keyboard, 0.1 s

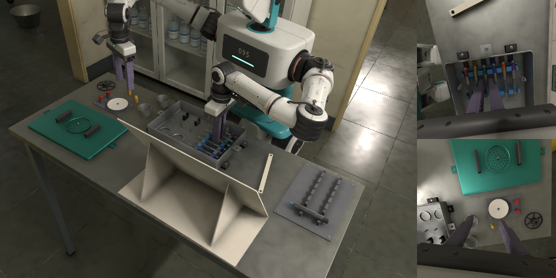R -270 729 1129, 0 100 0, -63 0 77, 70. L 76 827 953, 0 100 0, -55 0 -84, 12. Base. Camera 1714, 3 66 75, 100 -5 0

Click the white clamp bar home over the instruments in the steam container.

L> d4 r12 s3 e2 z24
